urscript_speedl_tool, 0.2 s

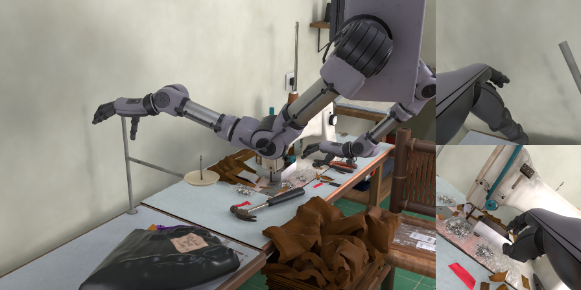R 355 836 1894, -47 83 30, -70 -56 44, 36, tips 17 49 121, 25 99 126, 5 100 125, -16 100 122, -39 98 105. L -322 530 1519, -51 84 19, 84 53 -6, 96, tips 15 12 123, 26 -105 124, 5 -106 125, -16 -106 122, -40 -102 103. Base. Camera 901, -1 37 93, 100 3 0

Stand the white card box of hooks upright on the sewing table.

speedl(in_tool([0.039, 0.001, 0.037, 0.04, 0.02, 0.02]), a=5) # right
rq_move(160) # right
set_thumb([0.000, 0.000, 0.000]) # right
set_index([0.000, 0.000, 0.000]) # right
set_middle([0.000, 0.000, 0.000]) # right
set_ring([0.000, 0.000, 0.000]) # right
set_little([0.000, 0.000, 0.000]) # right
speedl(in_tool([0.000, 0.000, 0.000, 0.00, 0.00, 0.00]), a=5) # left
rq_move(0) # left
set_thumb([0.000, 0.000, 0.000]) # left
set_index([0.000, 0.000, 0.000]) # left
set_middle([0.000, 0.000, 0.000]) # left
set_ring([0.000, 0.000, 0.000]) # left
set_little([0.000, 0.000, 0.000]) # left
set_base([0.000, 0.000, 0.00])
